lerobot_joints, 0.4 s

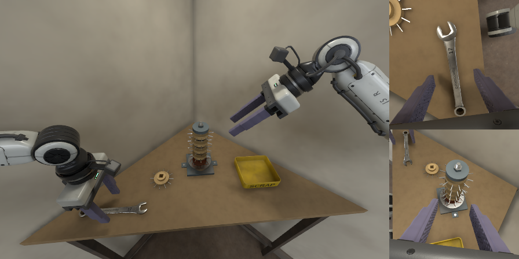R joints 64 55 -38 106 -82 87 -22, 487 -184 236, 23 57 -79, 93 -37 0, 60. L joints 112 50 -124 121 94 -69 -28, 379 220 51, -1 0 -100, -100 7 1, 73. Torso joints 327. Base. Camera 154 -12 506, 77 -11 -64, -14 -99 0
{"right_j1.pos": 63.9, "right_j2.pos": 55.1, "right_j3.pos": -38.3, "right_j4.pos": 106.0, "right_j5.pos": -81.6, "right_j6.pos": 87.2, "right_j7.pos": -21.8, "right_grip.pos": 47, "left_j1.pos": 111.7, "left_j2.pos": 50.1, "left_j3.pos": -124.1, "left_j4.pos": 121.2, "left_j5.pos": 93.8, "left_j6.pos": -68.6, "left_j7.pos": -27.9, "left_grip.pos": 57, "t1.pos": 326.9, "forward.pos": 0.0, "left.pos": 0.0, "turn_left.pos": 0.0}

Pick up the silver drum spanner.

{"right_j1.pos": 64.1, "right_j2.pos": 55.1, "right_j3.pos": -38.3, "right_j4.pos": 106.0, "right_j5.pos": -81.5, "right_j6.pos": 87.3, "right_j7.pos": -21.8, "right_grip.pos": 47, "left_j1.pos": 106.5, "left_j2.pos": 49.3, "left_j3.pos": -125.6, "left_j4.pos": 120.3, "left_j5.pos": 87.8, "left_j6.pos": -64.7, "left_j7.pos": -25.9, "left_grip.pos": 28, "t1.pos": 325.9, "forward.pos": 0.0, "left.pos": 0.0, "turn_left.pos": 0.0}
